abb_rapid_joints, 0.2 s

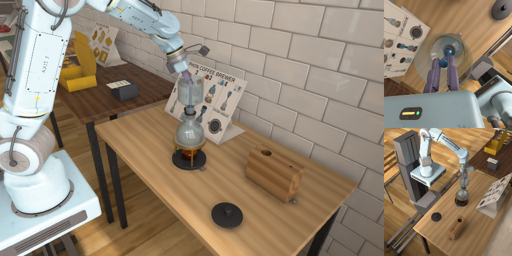R joints 34 19 42 104 -57 59 -127, 564 -70 330, 31 -29 -90, -67 -74 1, 14. Torso joints 492. Camera 36 -697 641, 56 65 -51, 76 -64 2
MoveAbsJ [34.5,18.6,41.5,103.9,-56.9,59.3,-126.9], vmax, fine, tool0;
g_MoveTo 14.3;
Set_torso [492.0];

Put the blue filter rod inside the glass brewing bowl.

MoveAbsJ [35.4,19.2,42.9,104.4,-58.1,59.1,-125.5], vmax, fine, tool0;
g_MoveTo 0.0;
